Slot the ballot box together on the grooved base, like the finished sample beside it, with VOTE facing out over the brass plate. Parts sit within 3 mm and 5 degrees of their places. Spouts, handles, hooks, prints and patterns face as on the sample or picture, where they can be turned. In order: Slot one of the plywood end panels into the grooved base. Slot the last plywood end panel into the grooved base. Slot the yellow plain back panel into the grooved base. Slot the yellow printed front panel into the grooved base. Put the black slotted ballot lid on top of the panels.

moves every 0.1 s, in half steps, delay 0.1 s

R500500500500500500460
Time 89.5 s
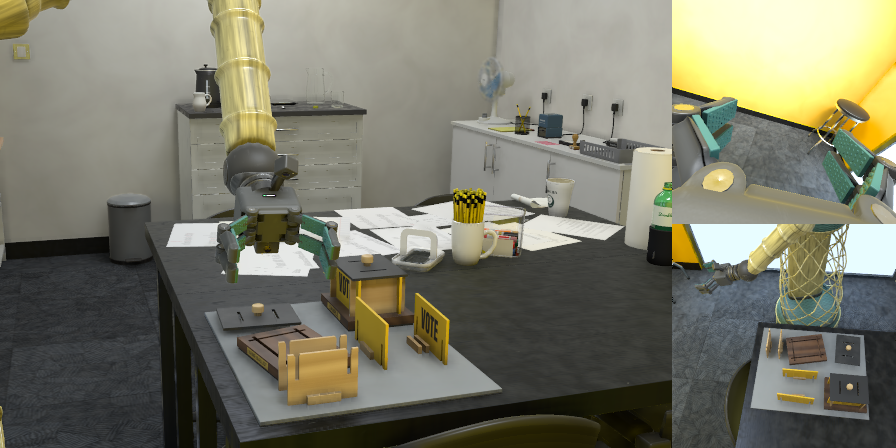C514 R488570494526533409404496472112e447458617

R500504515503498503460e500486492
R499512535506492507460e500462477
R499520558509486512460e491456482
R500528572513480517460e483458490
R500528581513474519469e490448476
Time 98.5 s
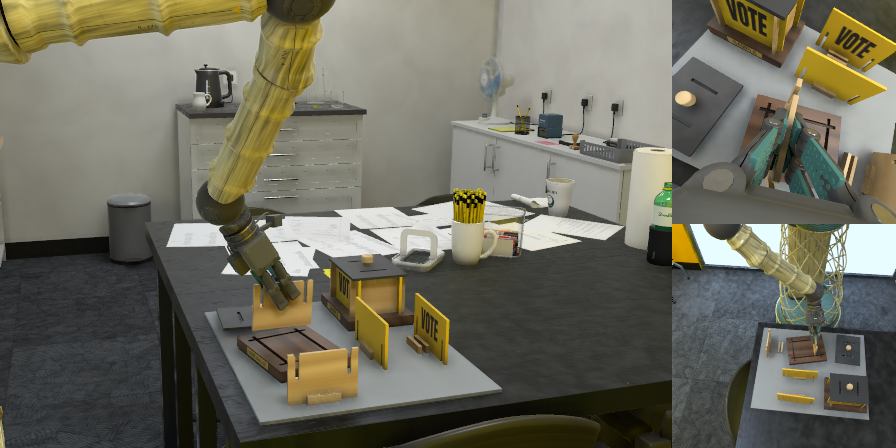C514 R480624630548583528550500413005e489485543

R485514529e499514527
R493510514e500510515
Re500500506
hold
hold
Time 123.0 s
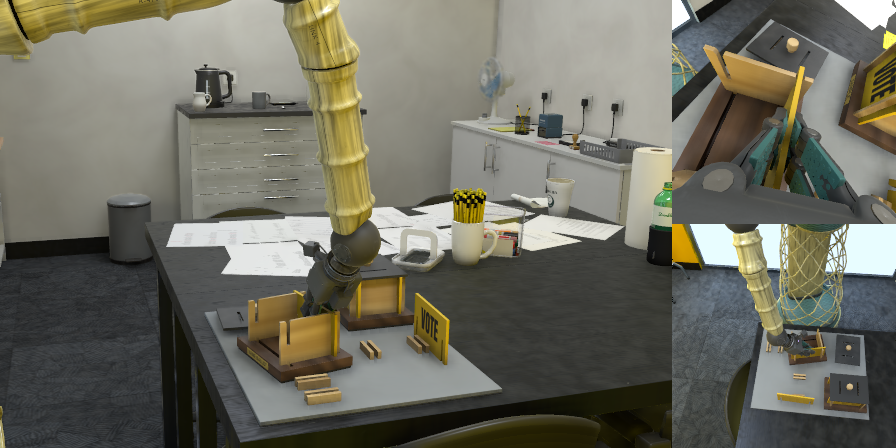C514 R494633626468578555586499551005e485478559

hold
hold
hold
hold
hold
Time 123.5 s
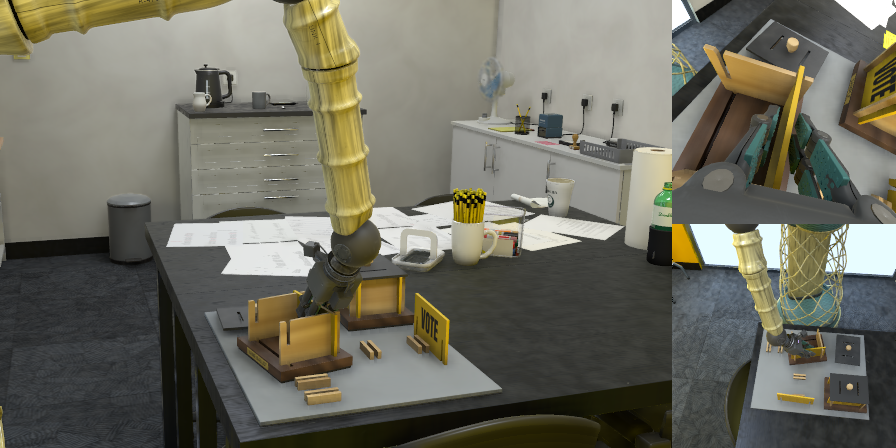C514 R494633626468577555586499551024e485478559

R498478501
R498454501
R500424500
R506412500
R543426505498504501500
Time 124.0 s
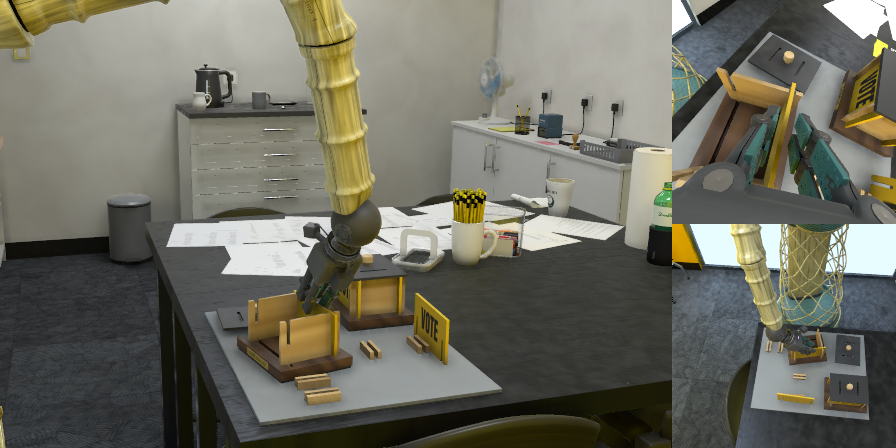C514 R495619626469577555586498551024e482465558

R581454508500510500500
R603482508501512502500
R613498506502514501500
R611502506502516501500
R609500507502516499500e513544501
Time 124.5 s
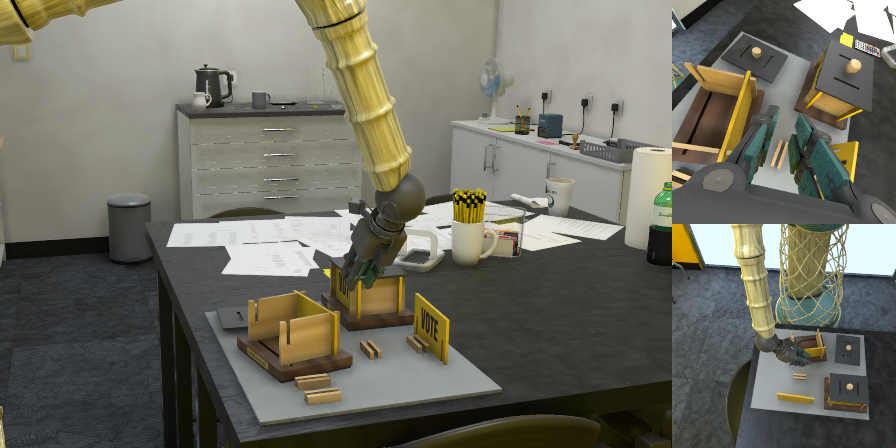C514 R521614627474577559591500541024e482467562

R607502507502516499500
R607504507502516499500
R599512507502514499500
R583520507502510499500
R555526504502508499500
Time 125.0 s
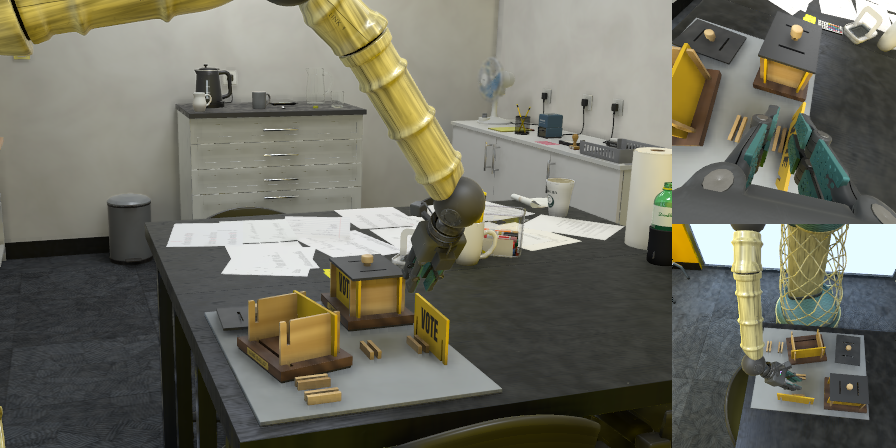C514 R548616628480576562595500530024e485483565

R532528502
R513518501
hold
hold
hold
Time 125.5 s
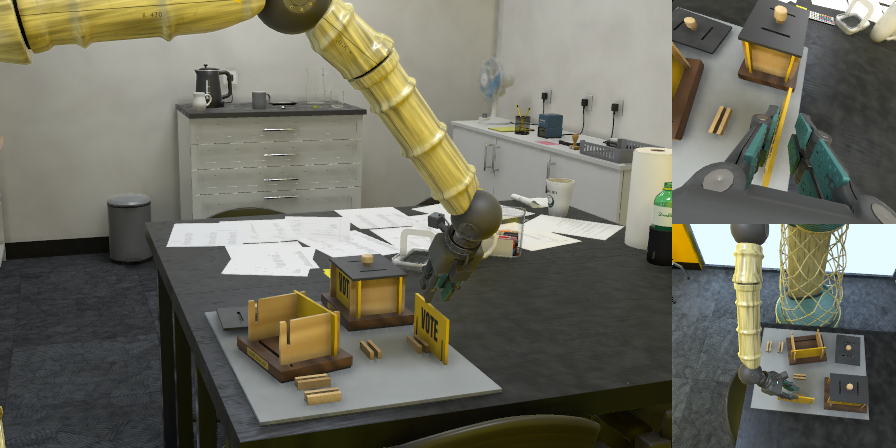C514 R553619629482576563596500528024e485489565

R497522505
R495546512499502498500
R494564518
R495564520e502560508
R492556517
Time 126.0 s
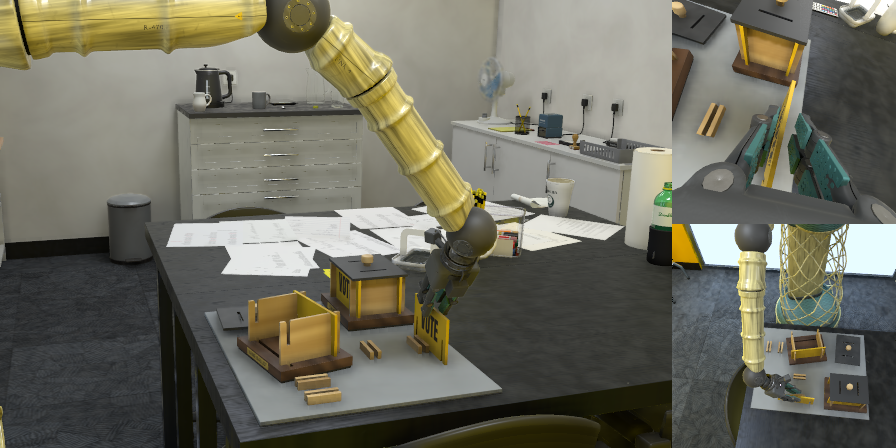C514 R552631632483576563596499527024e486499568

R494540510
R495522505
hold
R498498501500500500500
hold
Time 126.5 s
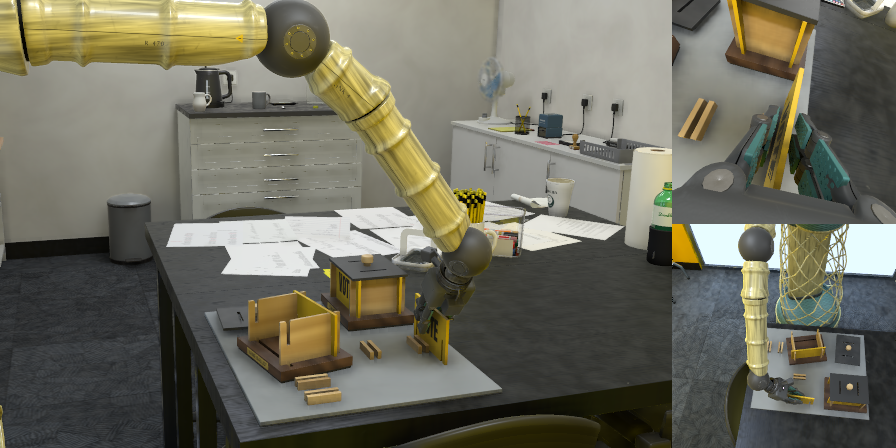C514 R551637633483576563596499527024e485505569

R500500500500500500476
hold
hold
hold
hold
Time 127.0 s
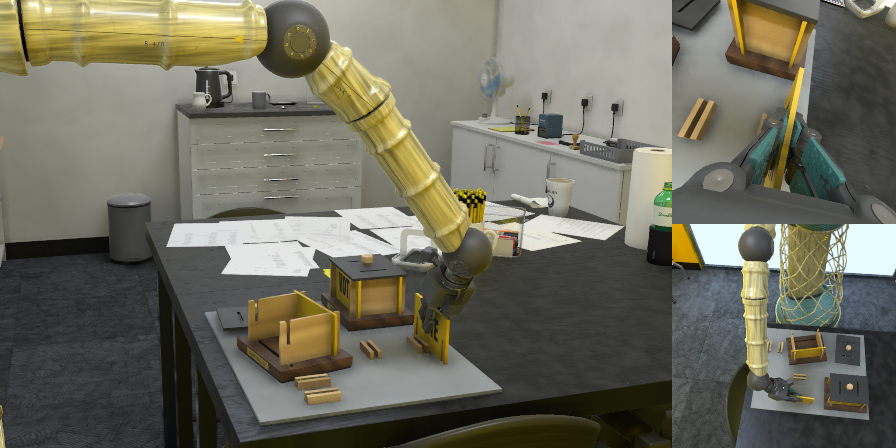C514 R551637633483576563596499527006e485505569

hold
hold
hold
R498476501
R498450501
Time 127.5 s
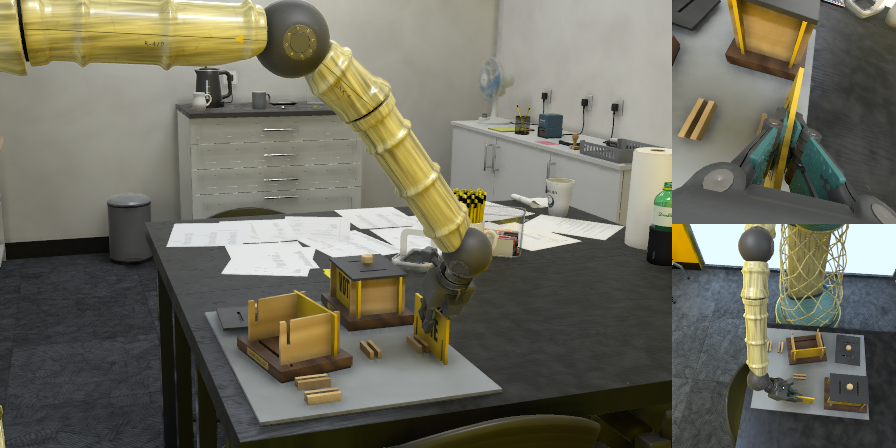C514 R551637633483576563596499527005e485505569

R494424500500498500500
R487412497500496500500
R478404493500494500500
R464406491498492501500e489400482
R445420486498490501500e486404479
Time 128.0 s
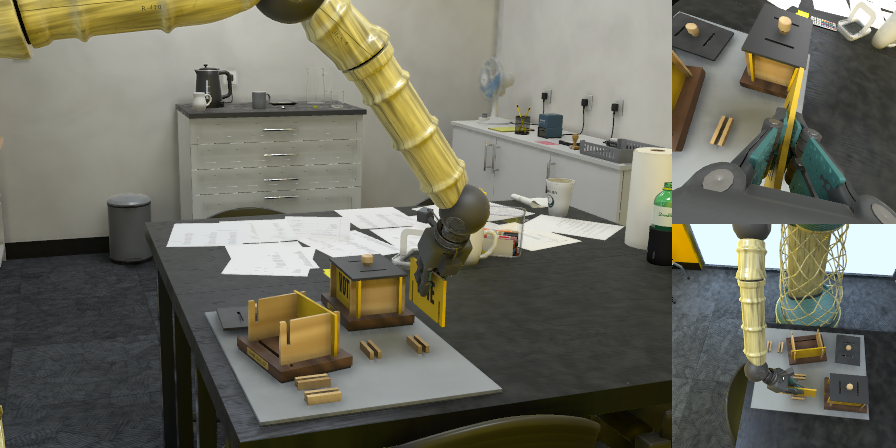C514 R546613632481576562595498531005e484480566

R427436482501490502500
R411460478501490502500
R405484475498490501500
R400496474498488501500
R398498475501488502500
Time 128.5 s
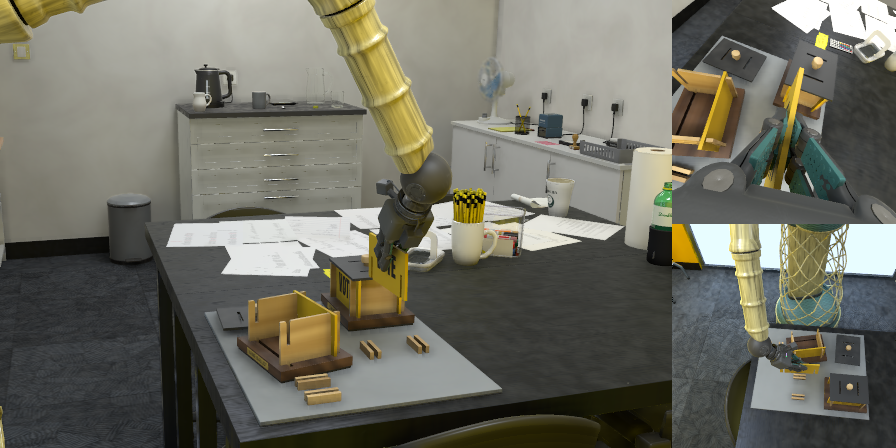C514 R526604627477576561593498538005e481463560

R398498475501490502500e495466466
R398500475501490502500e495470466
R398500475498490501500e494474470
R400500474498490501500
R400500474501490502500
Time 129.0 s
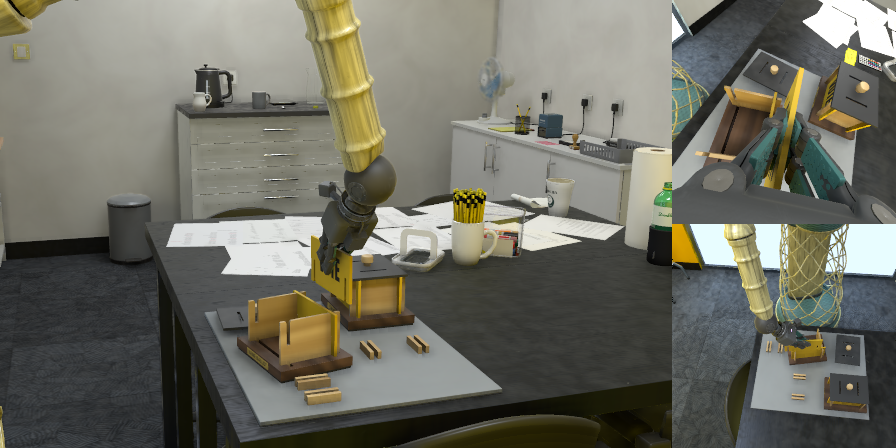C514 R499604621472576558589498546005e479453551

R405500477501492502500
R418504478500494500500
R431508483500494500500
R451512488
R469514494499498502500
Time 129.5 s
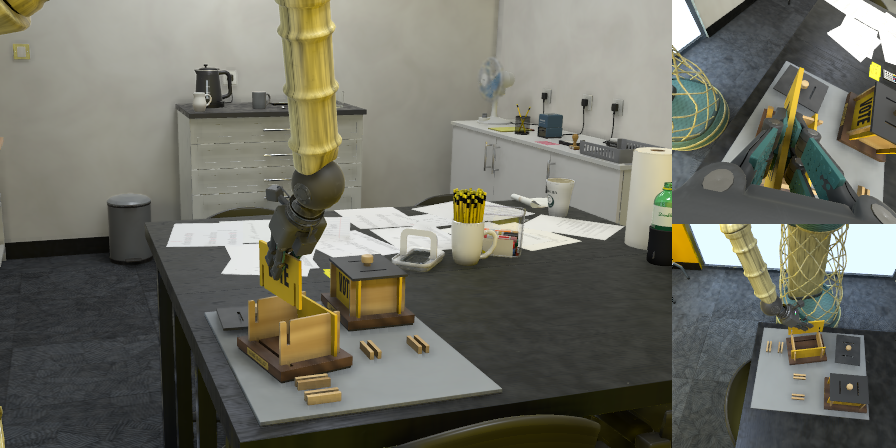C514 R476606615468576557586498551005e479451542

R485508498
hold
hold
hold
R500500500
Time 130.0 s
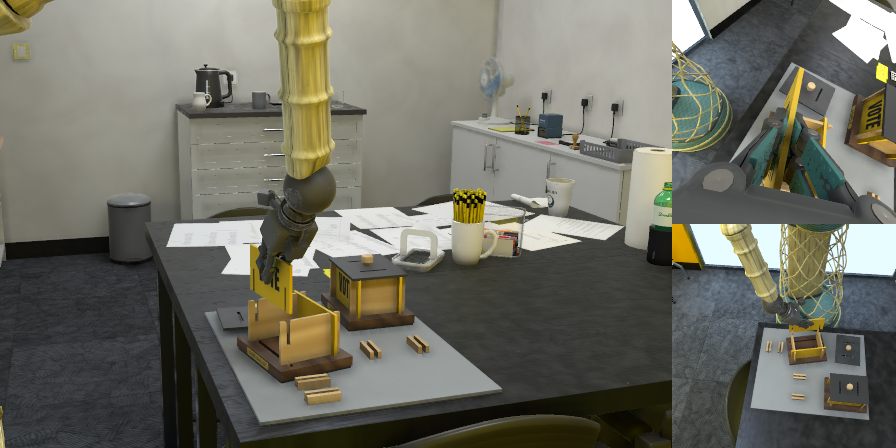C514 R474607615467576556586499551005e480452542

hold
R502500499
hold
hold
hold
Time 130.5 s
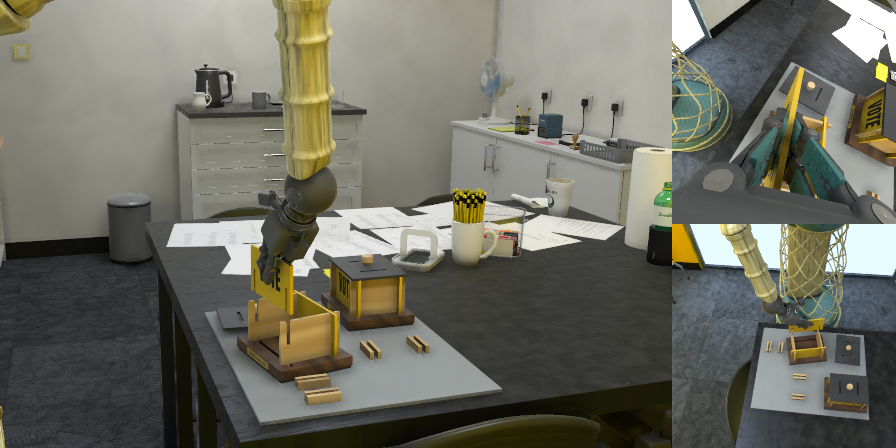C514 R474607615467576556586499551005e480452542

hold
hold
hold
hold
hold
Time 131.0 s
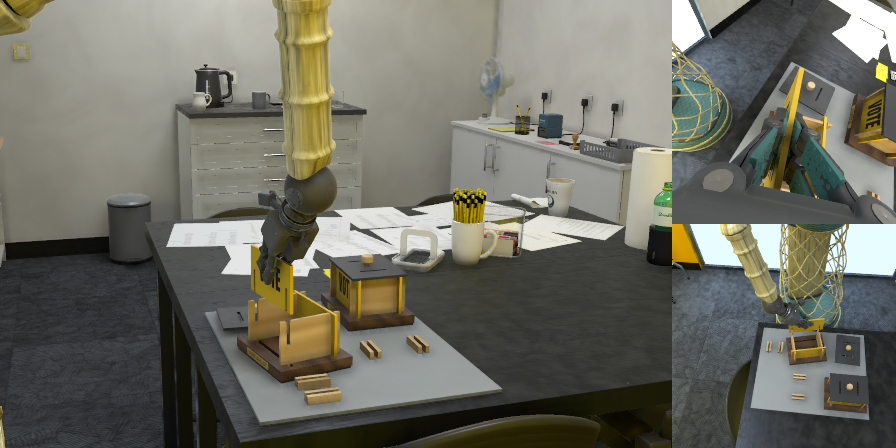C514 R474607615467576556586499551005e480452542

R498514501
R498530501502500499500
R498536501
R500536500
R498542501
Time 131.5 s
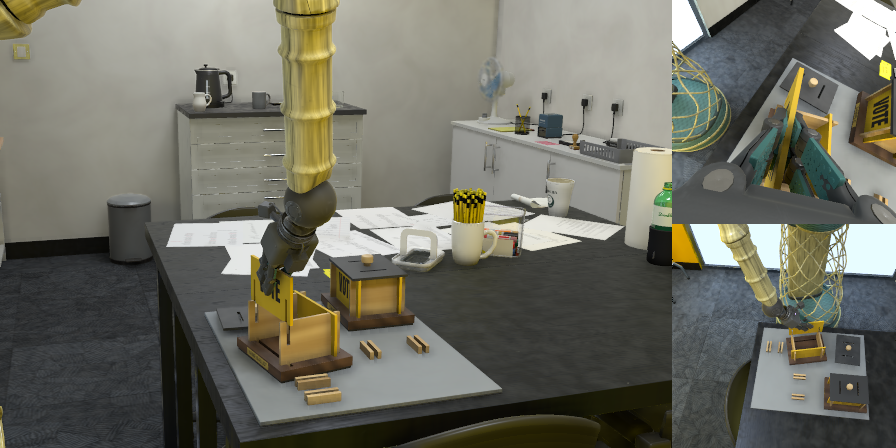C514 R474614615467576557586499551005e482459541

R498550501
R500550500
R500540500
R499524498
hold
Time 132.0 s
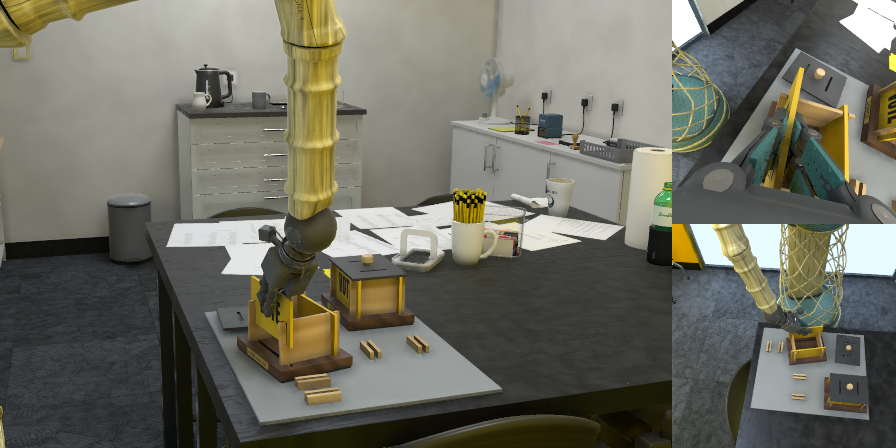C514 R474624615467575557586499551005e486469541

hold
hold
R498524501496500499500
R499542502495500497500
R498544501495500497500
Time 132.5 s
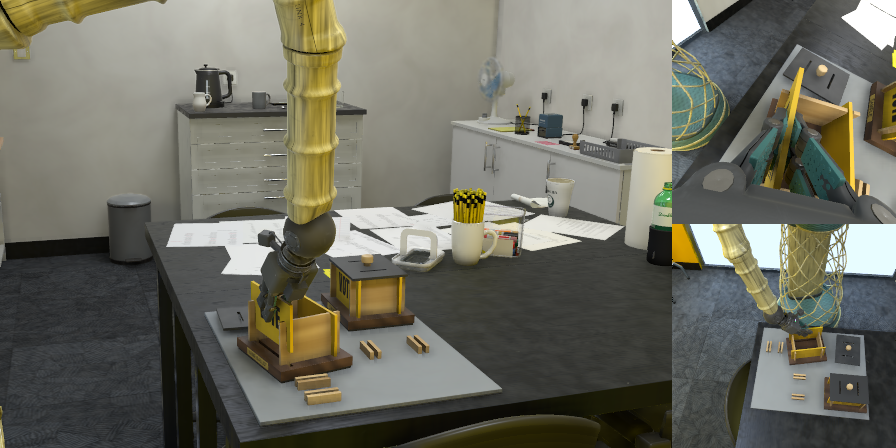C514 R474628615468576556586498551005e486472542

R498532501
R498520501
R497512503
R498514501498500501500
R499520498501500502500
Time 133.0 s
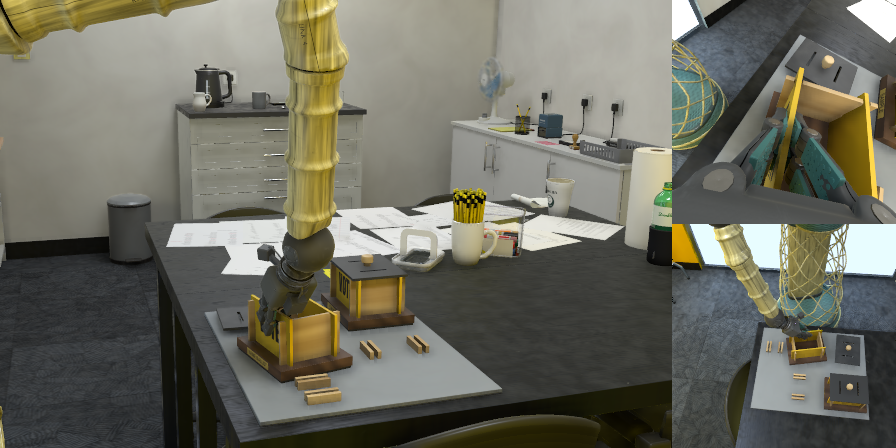C514 R474633615468576556586498551005e488477542

R499518498502500501500
hold
hold
R501500502
hold
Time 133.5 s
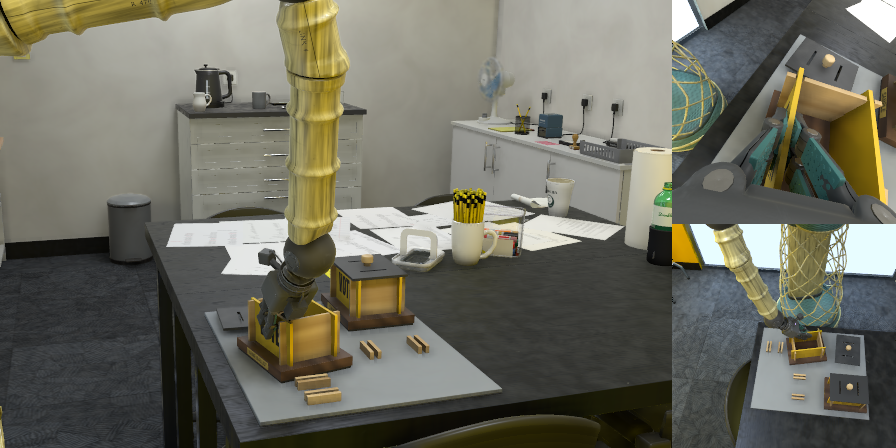C514 R474634615467575557586498551005e488478541

hold
hold
hold
hold
hold
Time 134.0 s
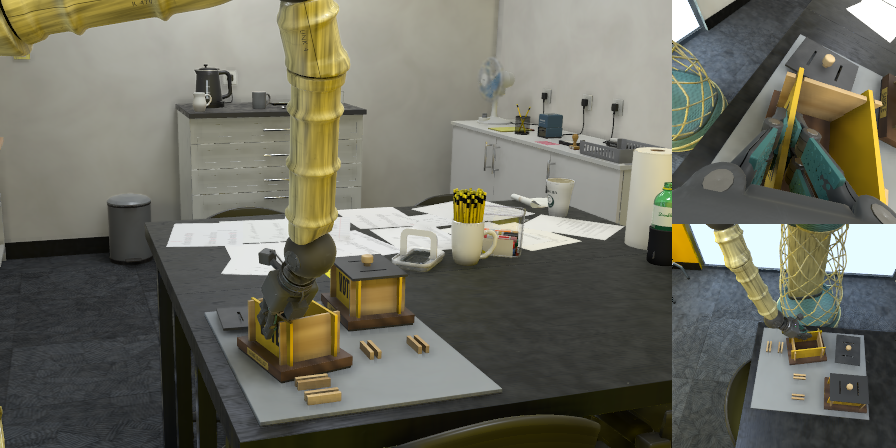C514 R474634615467575557586499551005e488478542

hold
R500500500500500500500
hold
hold
hold
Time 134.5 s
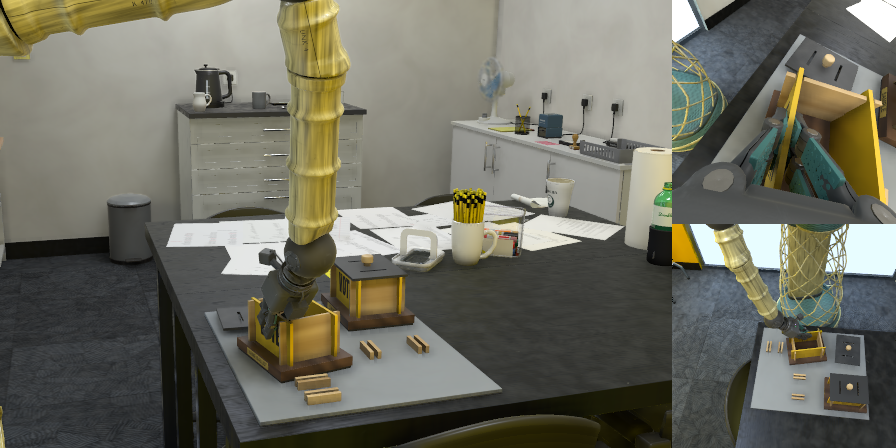C514 R474634615467575557586499551005e488478542

hold
R498500501500500500518
hold
hold
hold
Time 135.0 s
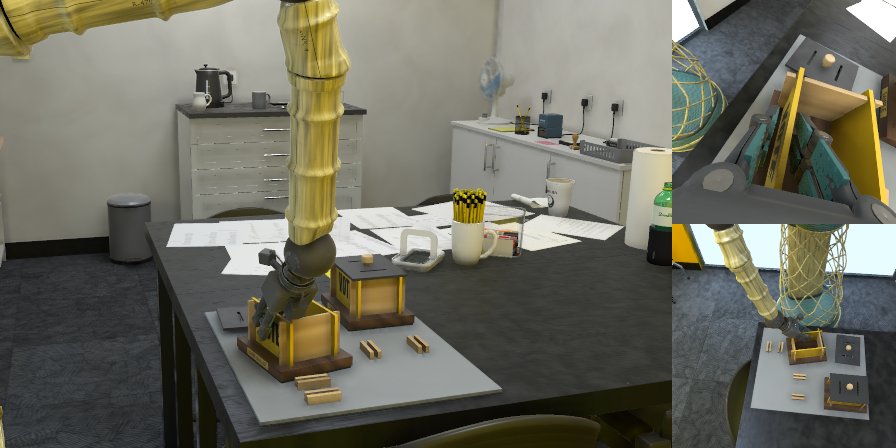C514 R474634615467575557586499551024e488478542

hold
hold
R500482500500500500529
R500460500
R499434502
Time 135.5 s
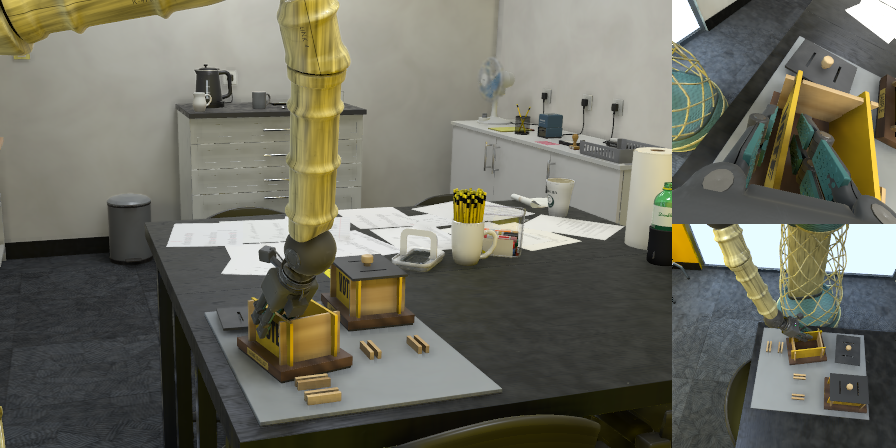C514 R475631615467575557586499551038e488477541

R496420509
R493424537498504499500
R486444566498510499500
R480470588498512499500
R480490596498514501500
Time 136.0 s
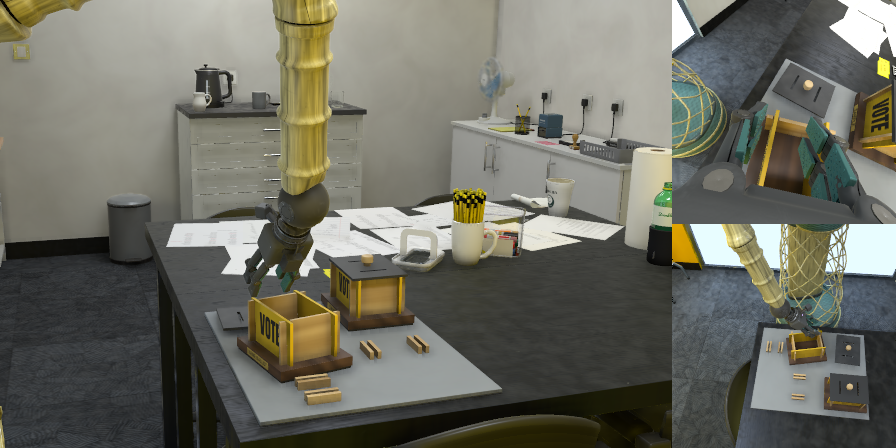C514 R472614624471576558588498547053e483461544

R480498598498514501500
R481500600498516499500
R477504601498516499500
R476512597499516498500e522574496
R480530590499516498500e530604482
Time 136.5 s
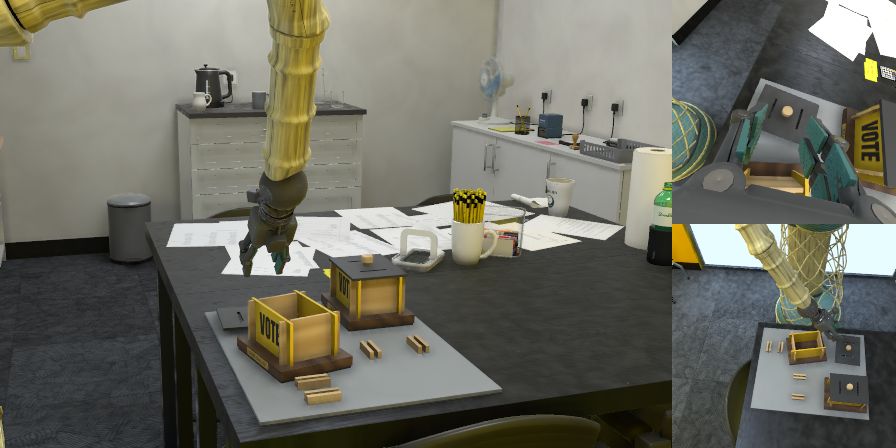C514 R466614654480578559594499533053e484470554

R487546576498514501500e528620487
R489560554500512500500e523620486
R495562535501508498500e519612477
R497560519501506498500e514600476
R498546507e507568486
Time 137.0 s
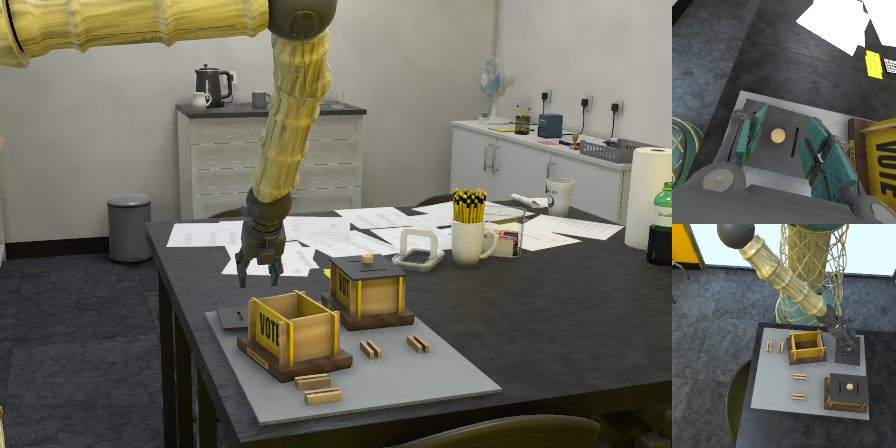C514 R464629667486579560597499525053e489496553

R500522500
hold
hold
R500500500
R501504502
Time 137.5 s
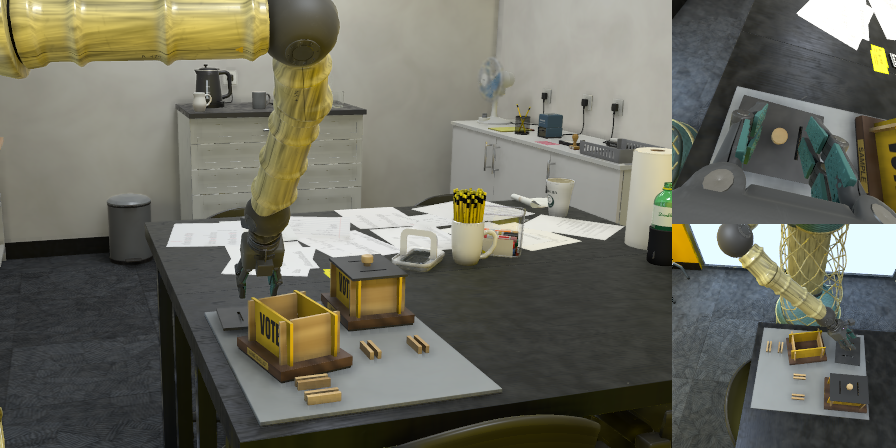C514 R464631667486579560597498524053e489500552

R500524506
R497542511
R497548513
R497540513
R498524507
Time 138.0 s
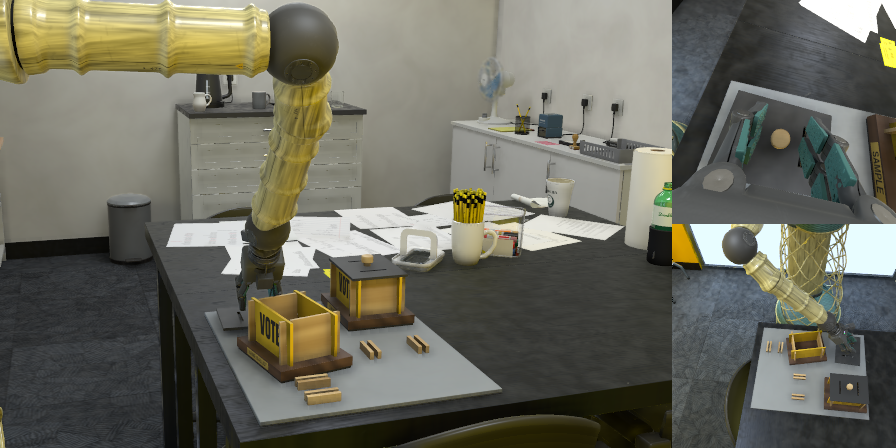C514 R464640670486579560597499524053e489507555

hold
hold
hold
R500500500500502500460
R498500501500500500460
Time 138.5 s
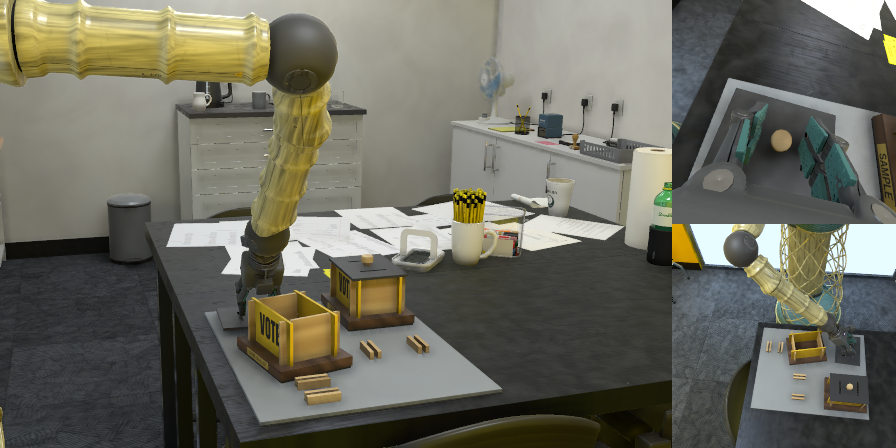C514 R464642670486579560597498524053e489510555

R498500501500500500460
R501498502500500500468
hold
hold
hold
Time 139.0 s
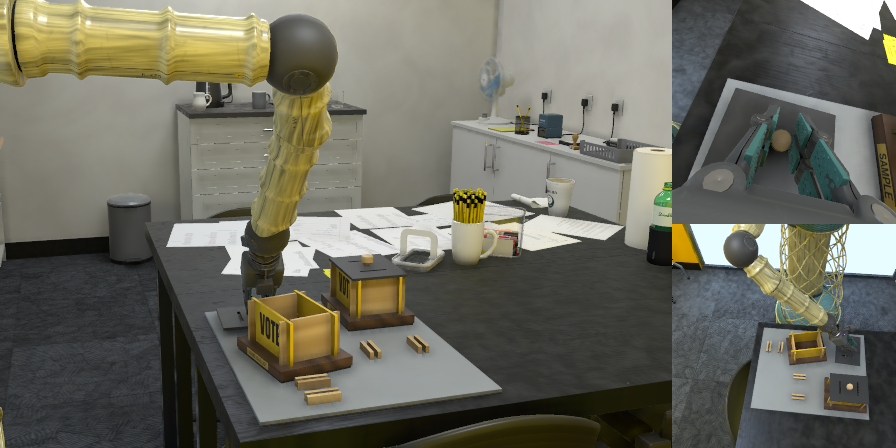C514 R464642670486579560597499524024e489510555

hold
hold
hold
R498498501
hold
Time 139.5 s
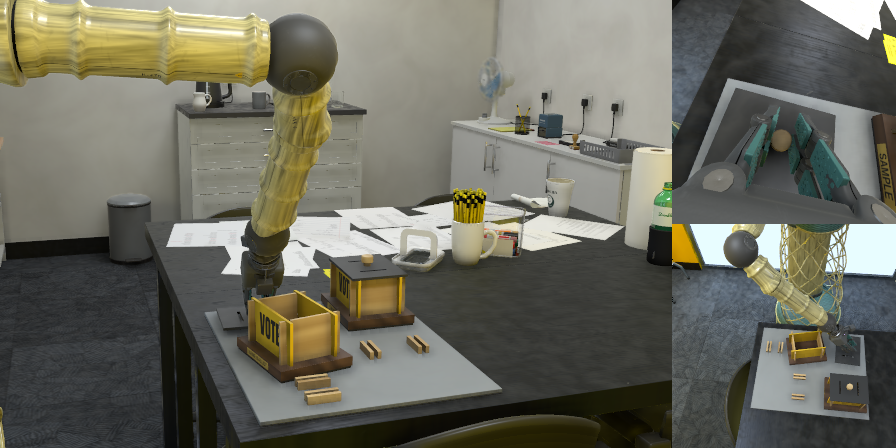C514 R464642670486579560597499524024e489510555

hold
hold
R500474500
R500448500
R501422498500502500500
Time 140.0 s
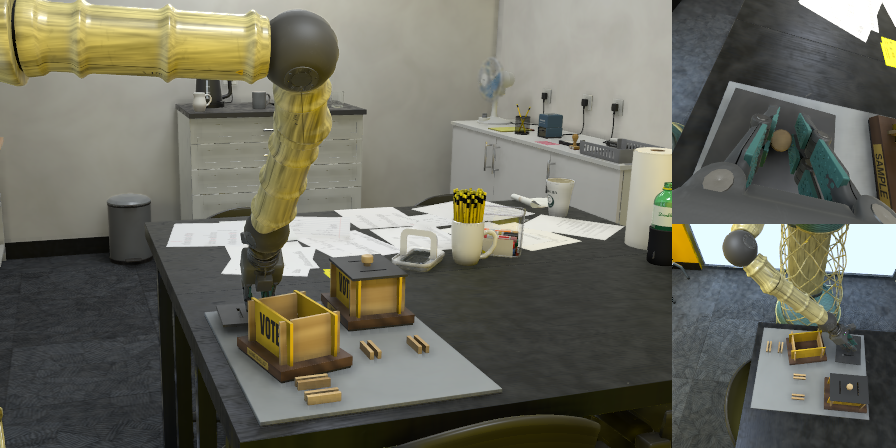C514 R464636670487579560597498524024e489506554

R499410496500504500500
R502410491501516502500
R506420484501530502500
R513434472500536500500
R520446466500536500500e507550399
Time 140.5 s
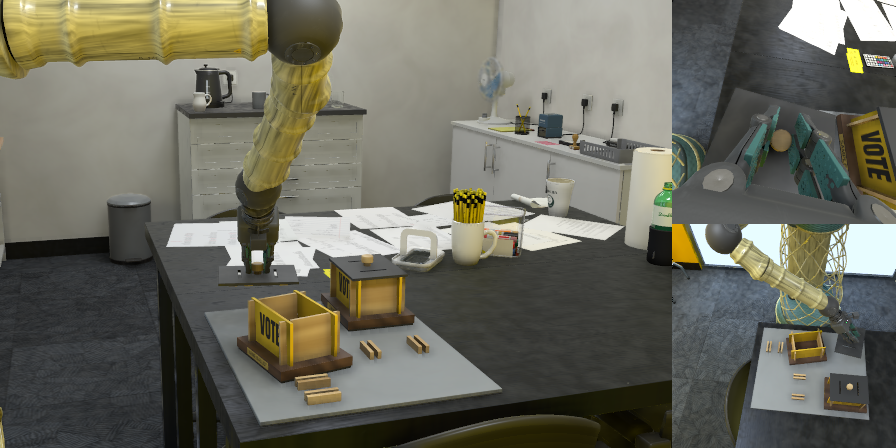C514 R465615666498579562600499505024e491501536

R521462461500538500500
R521476455500538500500
R523486453502536499500
R522494451502536499500
R522500451500538500500
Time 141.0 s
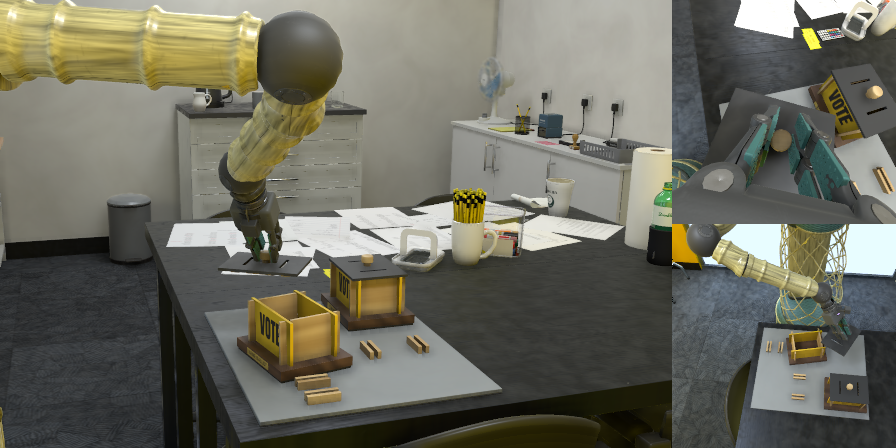C514 R471608654519578559595499470024e490512516

R523500453500538500500e493530456
R521500453500538500500e492528463
R520500451499536498500e492526469
R524500448499536498500e492522469
R523502446500536500500e491518473
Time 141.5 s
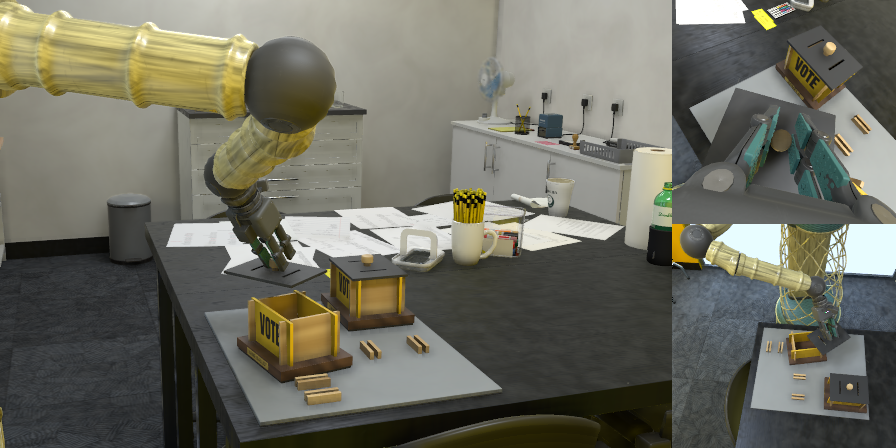C514 R478608640539578550579499439024e488519506

R525500446498538501500e493514473
R525500444498538501500
R524506442499536498500
R526508442499532498500
R519512454500522500500e491510475
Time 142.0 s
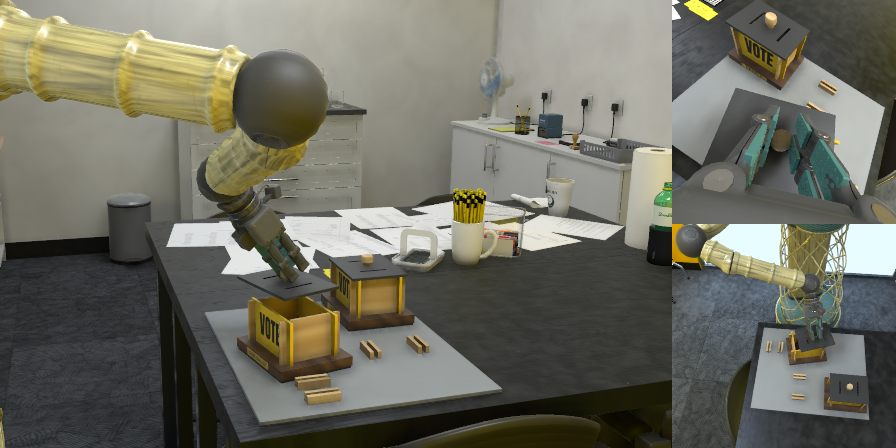C514 R485609625553578534555500416024e486521498

R513514470498514501500e494512485
R505510486
R501502498500502500500
hold
hold
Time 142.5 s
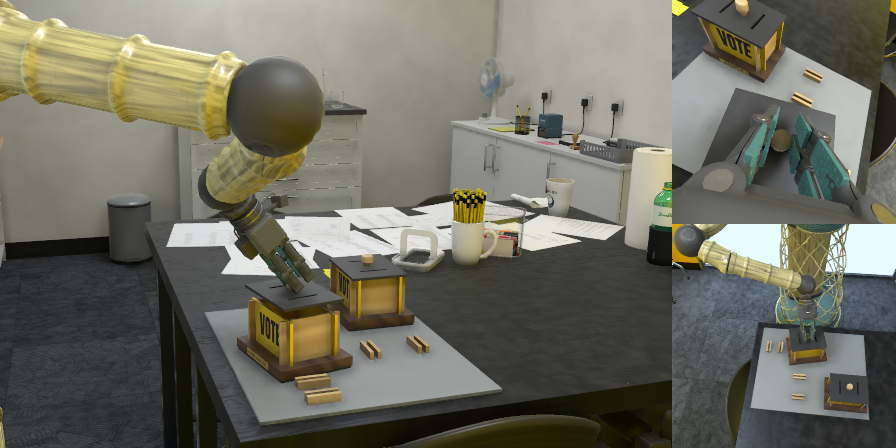C514 R487612620555578531549500413024e485523496

hold
hold
hold
hold
R498498501
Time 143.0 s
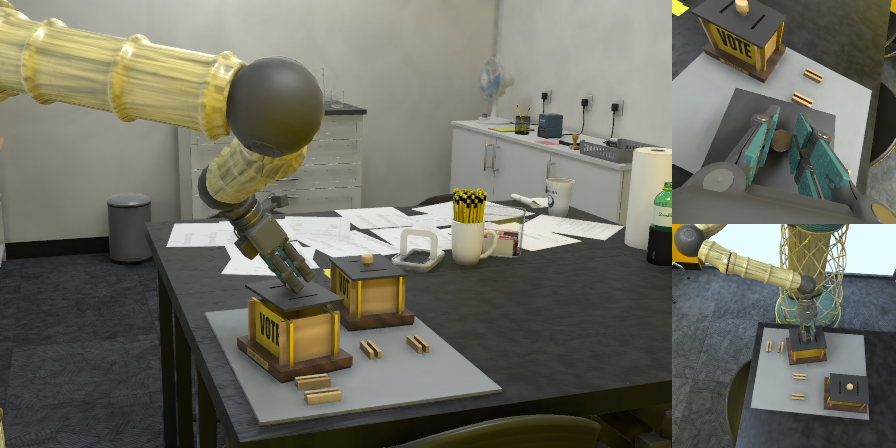C514 R487612620555578531549500413024e485523496

R498504501
R498516501
R498522501
R498520501
R500516500
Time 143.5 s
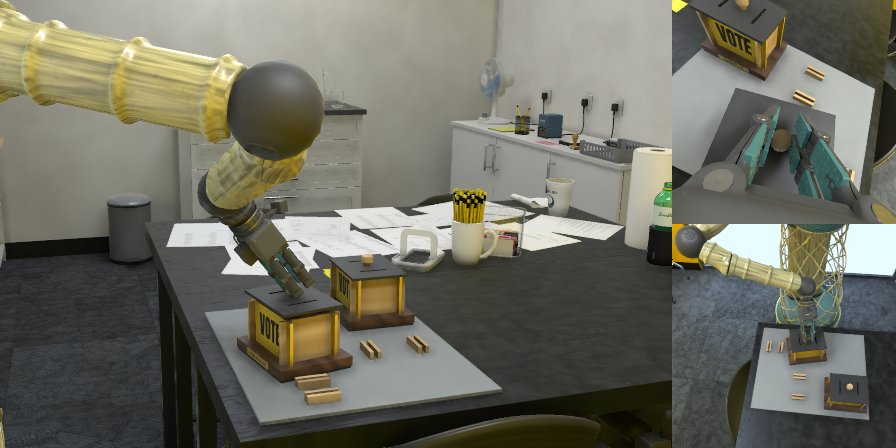C514 R486615621555578531549500413024e485525497

R500516500
R498512499
hold
R500504500
hold
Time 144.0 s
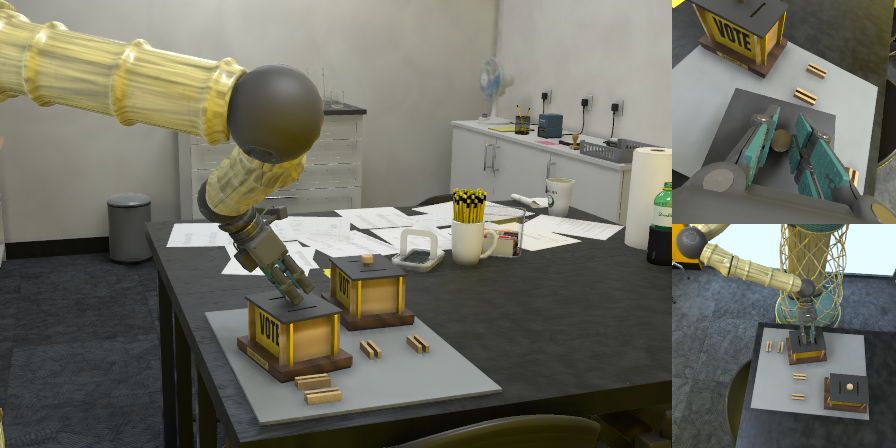C514 R486617620555578531549500413024e485525497

hold
R500500500
hold
hold
hold
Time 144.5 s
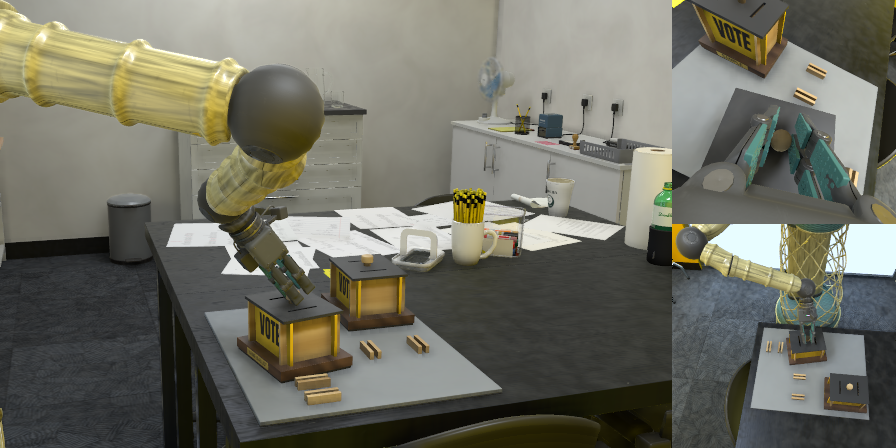C514 R486617620555578531549500413024e485525497

hold
hold
hold
hold
R500500500500500500525
